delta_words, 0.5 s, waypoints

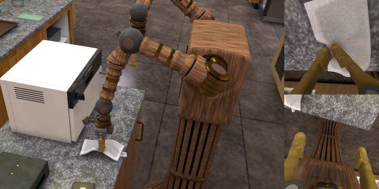R 21 633 1160, 0 100 0, 19 0 98, 100. L -104 962 917, -3 99 -15, 10 16 98, 3. Camera 1007, 5 58 81, 100 -8 0

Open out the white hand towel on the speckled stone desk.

R right 0 tipaway 0 L up 2 near 1 tipnear 1 close 3
